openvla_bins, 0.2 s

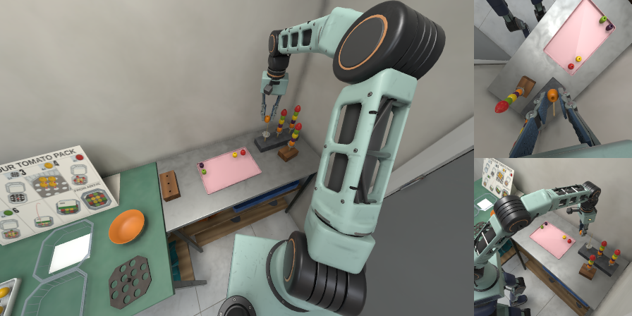R 140 -191 718, 0 61 79, -99 -13 10, 25. Camera 716, 0 -61 -79

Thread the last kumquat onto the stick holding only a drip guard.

133 110 125 128 124 123 40
